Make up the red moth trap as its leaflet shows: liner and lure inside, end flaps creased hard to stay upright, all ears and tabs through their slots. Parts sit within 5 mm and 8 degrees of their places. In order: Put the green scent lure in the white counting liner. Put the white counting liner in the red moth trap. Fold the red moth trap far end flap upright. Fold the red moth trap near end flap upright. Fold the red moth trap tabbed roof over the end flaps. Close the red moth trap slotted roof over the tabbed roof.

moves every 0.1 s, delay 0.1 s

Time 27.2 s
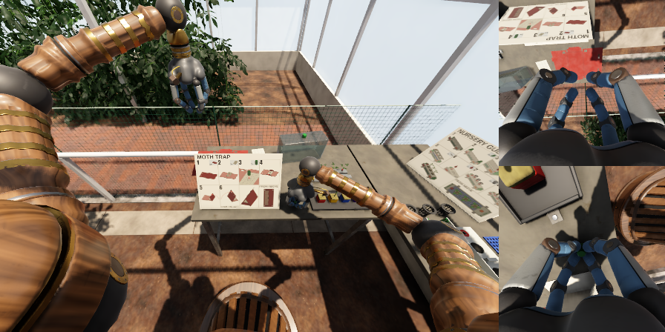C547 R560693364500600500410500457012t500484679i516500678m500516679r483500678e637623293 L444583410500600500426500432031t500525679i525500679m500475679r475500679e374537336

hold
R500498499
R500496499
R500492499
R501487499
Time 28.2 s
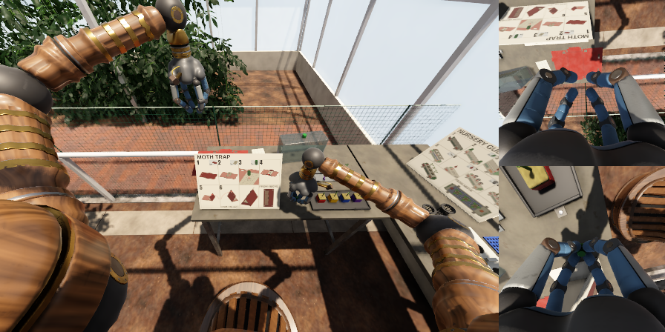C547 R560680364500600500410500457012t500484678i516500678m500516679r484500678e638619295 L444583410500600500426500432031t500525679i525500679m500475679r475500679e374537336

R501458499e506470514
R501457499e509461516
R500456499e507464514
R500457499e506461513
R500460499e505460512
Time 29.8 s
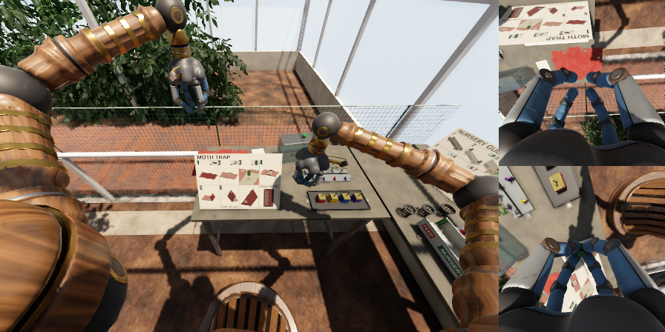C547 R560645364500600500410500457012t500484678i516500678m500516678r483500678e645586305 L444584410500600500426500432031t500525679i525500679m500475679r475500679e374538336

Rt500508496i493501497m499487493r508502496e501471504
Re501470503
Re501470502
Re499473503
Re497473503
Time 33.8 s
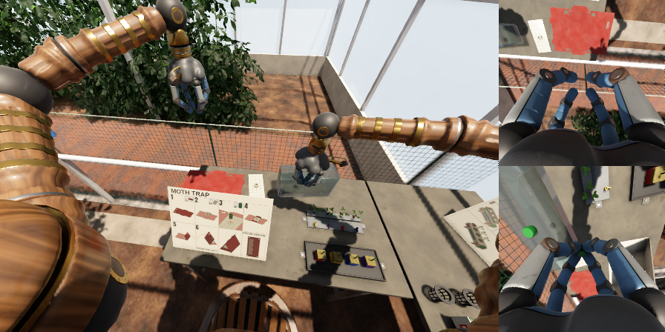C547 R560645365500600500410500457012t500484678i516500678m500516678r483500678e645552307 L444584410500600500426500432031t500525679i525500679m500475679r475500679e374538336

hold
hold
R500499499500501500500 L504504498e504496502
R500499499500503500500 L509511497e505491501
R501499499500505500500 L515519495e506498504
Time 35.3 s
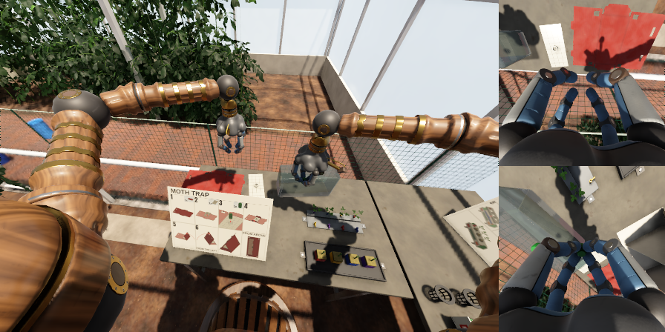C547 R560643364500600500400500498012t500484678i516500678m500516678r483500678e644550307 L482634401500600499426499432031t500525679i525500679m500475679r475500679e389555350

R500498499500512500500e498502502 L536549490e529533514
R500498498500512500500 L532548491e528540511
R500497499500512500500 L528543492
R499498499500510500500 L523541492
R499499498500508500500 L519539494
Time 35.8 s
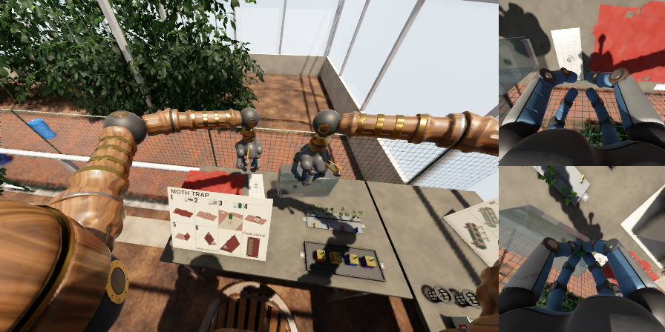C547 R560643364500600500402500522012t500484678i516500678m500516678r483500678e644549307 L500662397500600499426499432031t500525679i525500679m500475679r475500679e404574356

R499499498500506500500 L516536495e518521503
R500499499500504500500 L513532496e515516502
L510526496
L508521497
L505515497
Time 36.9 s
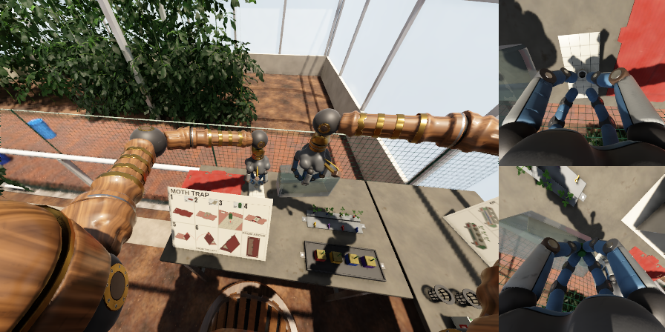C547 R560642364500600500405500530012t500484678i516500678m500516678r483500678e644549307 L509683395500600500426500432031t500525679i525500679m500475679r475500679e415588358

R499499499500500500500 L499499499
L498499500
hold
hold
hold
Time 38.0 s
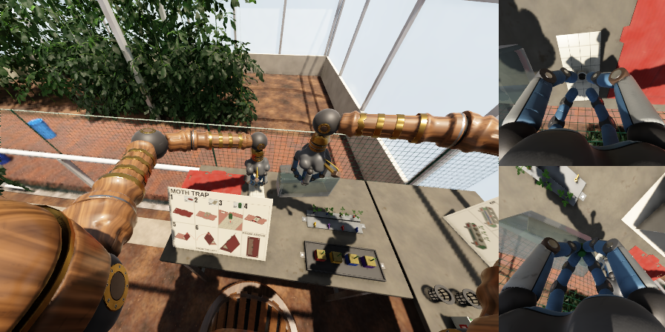C547 R560642364500600500405500530012t500484678i516500678m500516678r483500678e644549307 L509687395500600500426500432031t500525679i525500679m500475679r475500679e415590357

L499512499
L500510499
L500509499
L499508499
L499506499
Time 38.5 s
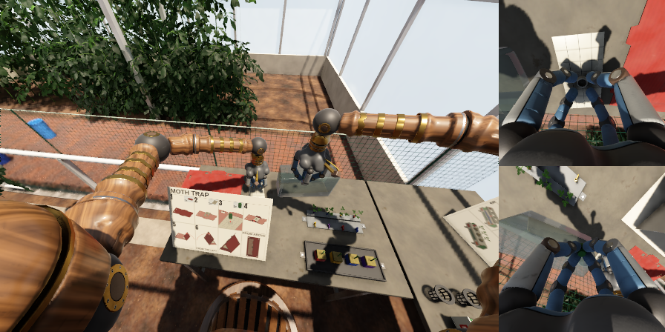C547 R560642364500600500405500530012t500484678i516500678m500516678r483500678e644549307 L509694395500600500426500432031t500525679i525500679m500475679r475500679e416593357

L499504499
L500502499
R500500499 Lt500497500i497500500m500503500r503500500
Lt500495500i495500500m500505500r505500500
Lt500495500i495500500m500505500r505500500
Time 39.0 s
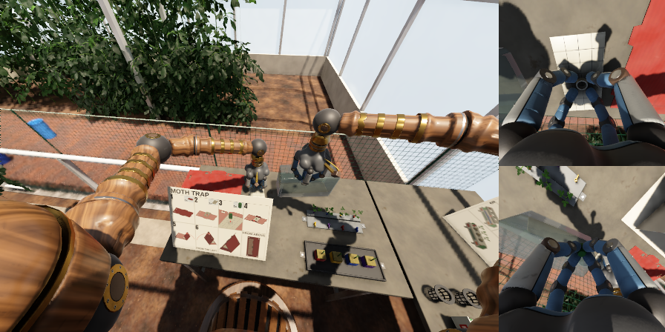C547 R560642365500600500405500530012t500484678i516500678m500516678r483500678e644549307 L509696395500600500426500432030t500525679i525500679m500475679r475500679e417595357

R499499499 Lt500495500i495500500m500505500r505500500
Lt500497499i496500498m500504498r504500498
Li496500498m500504498r504500498
Lt500498498
hold
hold
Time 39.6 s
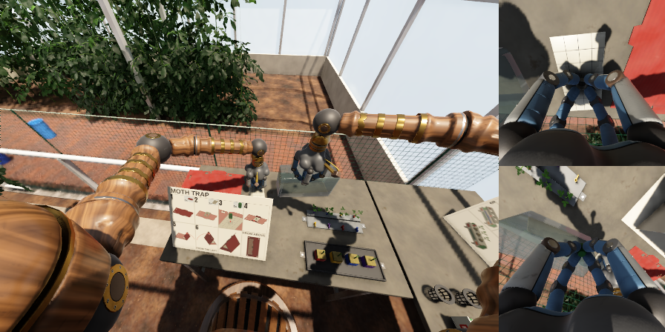C547 R560642365500600500405500530012t500484678i516500678m500516678r483500678e644549307 L509696395500600500426500432020t500520678i520500678m500480678r480500678e417595357

L499501498
L499499498
L499496499
L499492499
L499486499
L498482499e499490502
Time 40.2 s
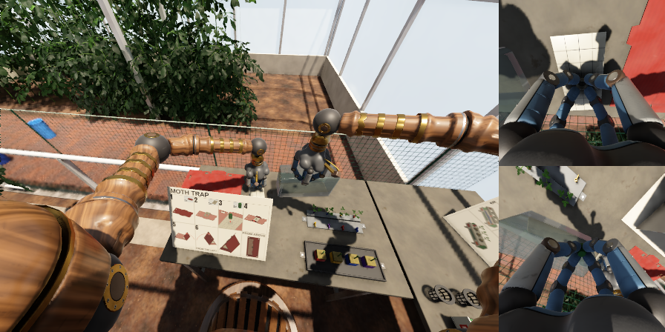C547 R560642364500600500405500530012t500484678i516500678m500516678r483500678e644549307 L509694395500600500426500432020t500520678i520500678m500480678r480500678e416594357

L493481499500501500500e496488502
L486482498500502500500
L477485498500502500500
L470487499500502500500
R495499499 L463492498500503500500e471494491
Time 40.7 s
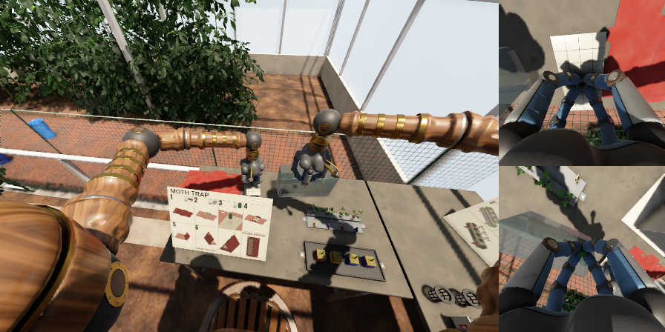C547 R560642364500600500405500530012t500484678i516500678m500516678r483500678e644549307 L501684395500600500425500434020t500520678i520500678m500480678r480500678e409588356

R490499499 L458496497499504500500e468492489
R484499499 L456498498499504500500
R478499500 L456498498500503500500
R470500500e480501520 L455499497500503500500e469496484
R465500500e475501523 L456499498500504501500e471494484
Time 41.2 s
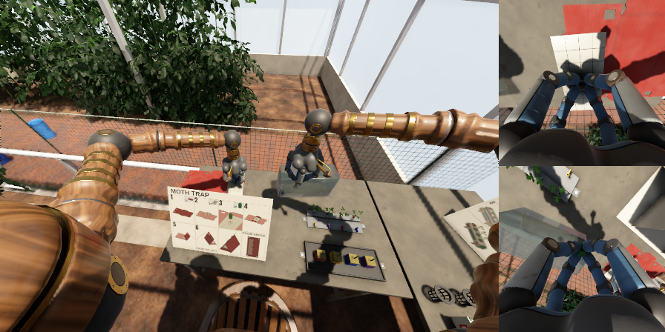C547 R550642365500600500405500530012t500484678i516500678m500516678r483500678e638550314 L476683394501600500420501440020t500520678i520500678m500480678r480500678e386584346

R462499500e473503524 L458499498500503501500e474496484
R461499500e472504524 L462501498499503500500e477497485
R462501501e471506523 L467503498
R464503502e472508521 L471506498500501501500
R467507504e471509520 L477507498500501501500
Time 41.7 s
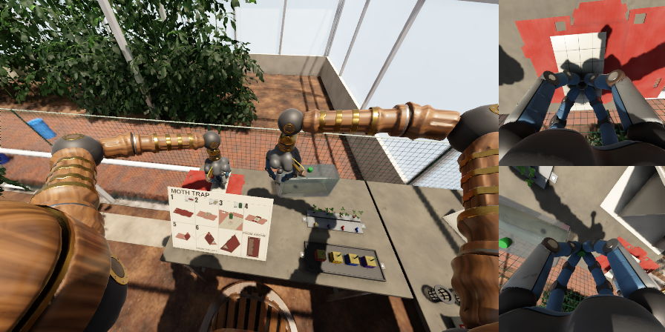C547 R531643365500600500405501530012t500484678i516500678m500516678r483500678e626550324 L457684393501600500417500444020t500520678i520500678m500480678r480500678e375582338

R470510507e472510518 L483507498
R472514510e474512516 L488507498
R475517513 L491506498m499502498r504501498
R478519514 L495503499
R480519513 L498501499
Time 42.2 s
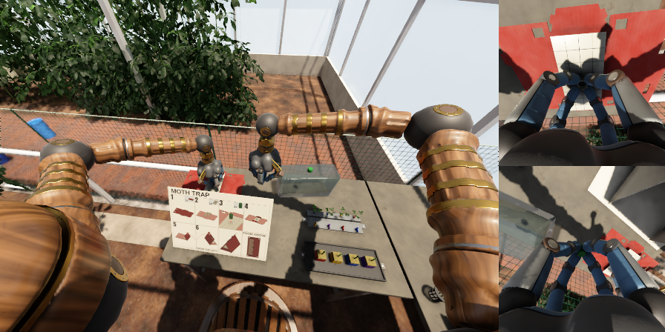C547 R514651371501600499405501530012t500484678i516500678m500516678r483500678e610556333 L449688392500600499417500445020t500520678i520500678m500480678r480500678e370583334

R483515510
R487512508
R492508506e487505505
R495505503
R498501501
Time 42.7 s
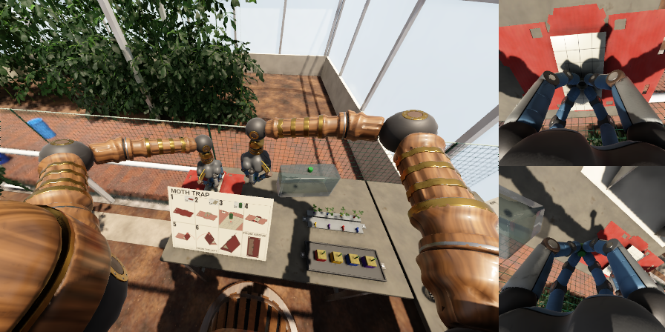C547 R506658377500600500405501530012t500484678i516500678m500516678r483500678e600562338 L448688392500600499417500445020t500520678i520500678m499480677r480500678e369583333

hold
hold
Lm500502500
hold
hold
Rt499507496i494501496 L501499499
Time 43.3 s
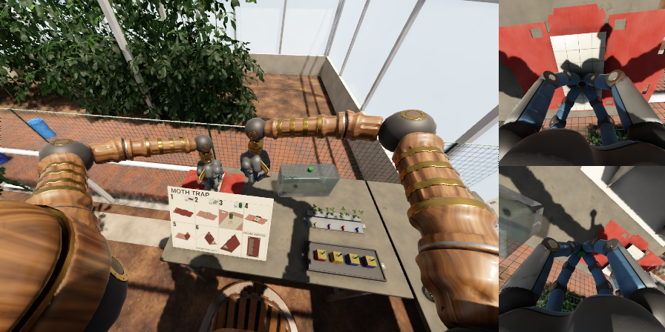C547 R506658377500600500405500530012t500484678i516500678m500516678r483500678e599562338 L448688392500600499417500445020t500520678i520500678m499480678r480500678e369583333

hold
hold
L501500499
L501501499
L501503499
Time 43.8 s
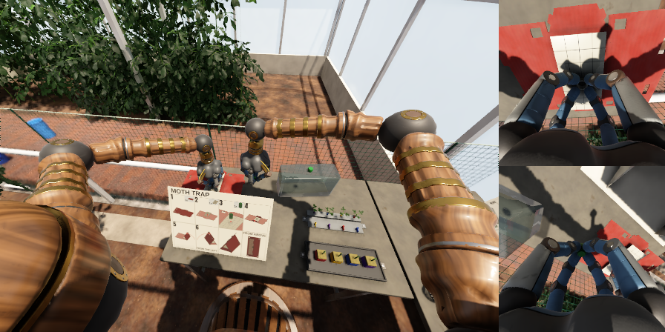C547 R506658377500600500405500530012t500484678i516500677m500515678r483500678e599562338 L449688392500600499417500445020t500520678i520500678m499480678r480500678e369583333

L501505499
L501506499501499500500
L502506499
L501505499i497501498m501502499
L501505499
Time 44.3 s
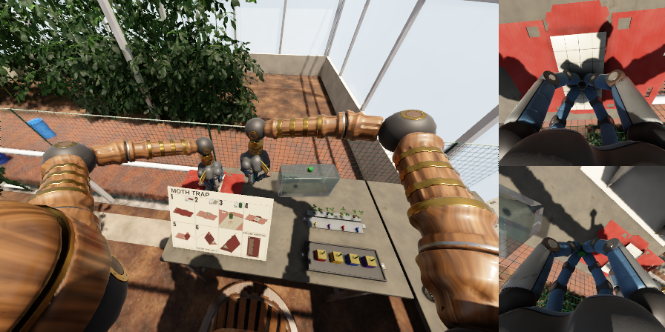C547 R506658377500600500405500530012t500484678i516500677m500515678r483500678e599562338 L449692393500600500417500444020t500520678i520500678m499480678r480500678e370585333

L501505499
L501504499
L500503499
Rt499508496i495501498
hold
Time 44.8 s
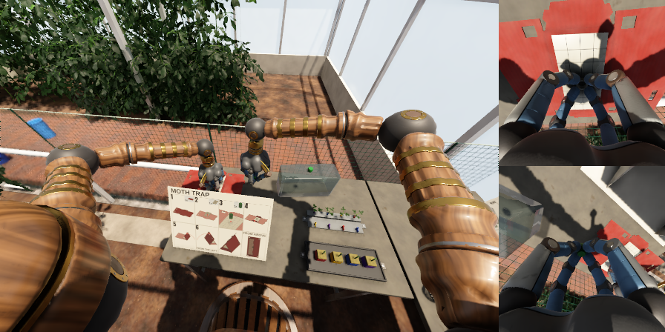C547 R506658377500600500405500530012t500484678i516500677m500515678r483500678e599562338 L449695393500600500417500444020t500520678i520501678m500480678r481501678e370588333

L501499499i498500499m500501499r502500499
Lt500499500i499500500m500501500r501500500
Lt500501500i501500500m500499500r499500500
Lt500502500i501500500m500498500
Lt500502500i502500500m500498500r498500500
Lt500503500i503500500m500497500r497500500
hold
Lt500502500m500497500r497500500
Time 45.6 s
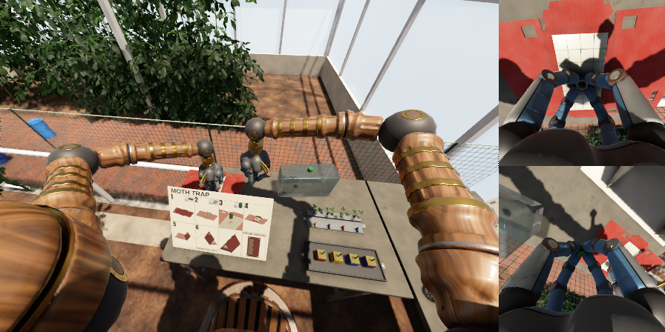C547 R506658377500600500405500530012t500484678i516500678m500515678r483500678e599562338 L449695393500600500417500444027t500524679i523501678m500477678r478501678e371588333

Li502499500
Lt500501500
hold
Lm500499501r499500501
Li501500501
hold
L500498498
L500496499
L501493499
L500490499
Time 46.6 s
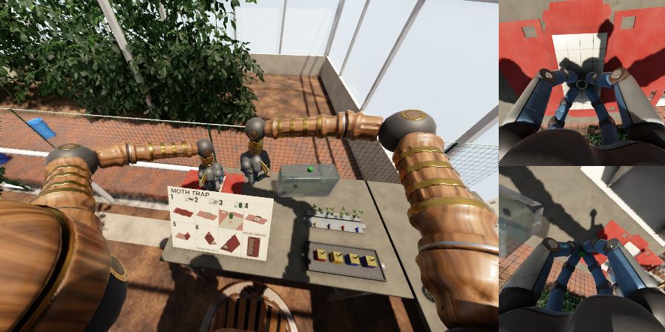C547 R506658377500600500405500530012t500484678i516500678m500515678r483500678e599562338 L449694393500600500417500444031t500525679i526500679m500474679r475501679e370587333

L496485499e498491500
L492480500e496487499
L486476501500499500500e491485495
R500500498 L479474503500498499500e486485490
R499500499 L470476506502494498500e481489483
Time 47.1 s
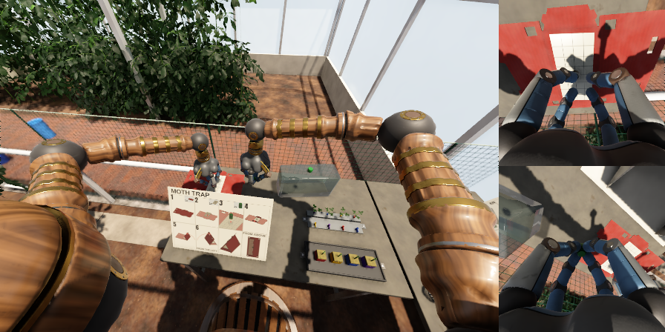C547 R506659377500600500405500530012t500484678i516500678m500515678r483500678e599562338 L442683394501600501418501443031t500525679i526500679m500474679r475501679e365580330

R497500500 L462479509504489498500e477492477
R489504502 L454484512506483496500e474498470
R481508504 L448489515507479495500e474502467
R470513507 L444491517509476495500e475506464
R461518510 L444492517509475495500e478507465
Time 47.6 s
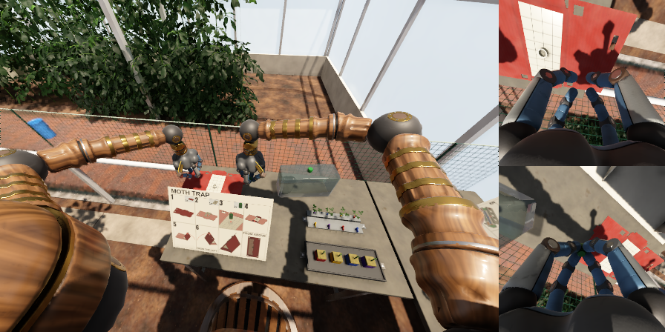C547 R497662380500600500405500530012t500484678i516500678m500515678r483500678e590566341 L415675402506599514443514419031t500525679i526500679m500474679r475501679e350578312

R456519511 L444493517509475495500e482507468
R454520511 L446493517509475495500e486511471
R453521512 L454493514509479496500e490510477
R454521512 L462494511507483497500e493508482
R457520511 L475495507505488498500
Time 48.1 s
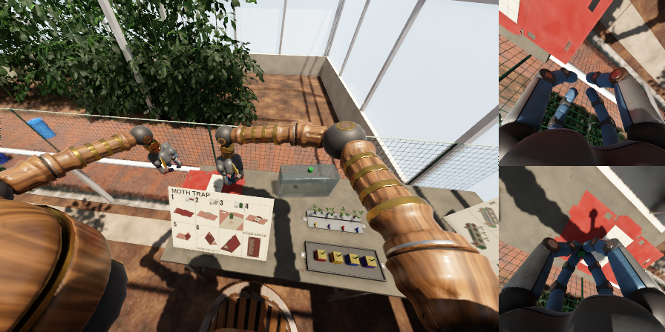C547 R474673386501600499405501530012t500484678i516500678m500515678r483500678e568574344 L390672411505595530480530407031t500525679i525500679m500474679r475501679e344581298

R460519510 L486497503503493499500
R466517508 L495498501502497500500
R472514507
R479512505e466510492
R485509504
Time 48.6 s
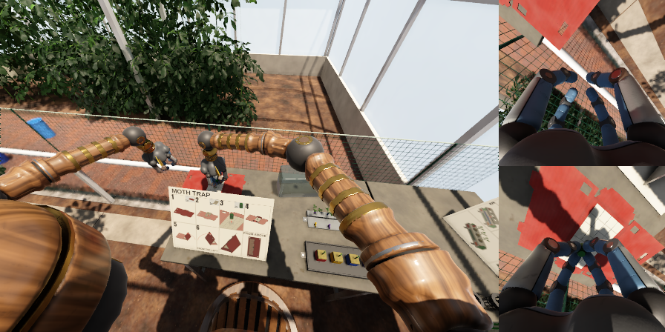C547 R454683391501600499405501530012t500484678i516500678m500515678r483500678e542584341 L384671412504594534490534407031t500525679i525500679m500474679r475501679e342583293

R490505502
R494503501
R498501500
hold
hold
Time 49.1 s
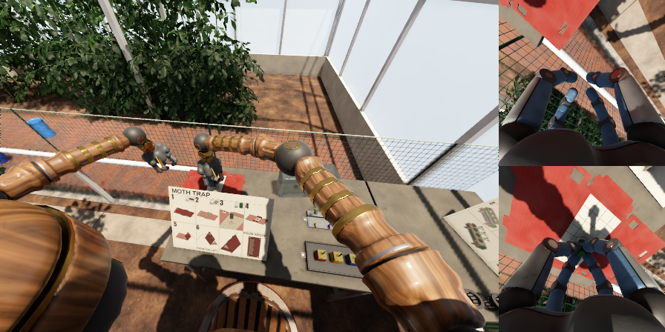C547 R449686393500600500405500530012t500484678i516500678m500515678r483500678e534586338 L384671412504594534490534407031t500525679i525500679m500474679r475501679e342583293

hold
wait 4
Lt500505502i506500502m500496501r494499502
Lt500525507i531500508m500476506r468499507
Lt500550508i575500503m500446507r419500501
Lt500571500i596500488m500435502r399500485
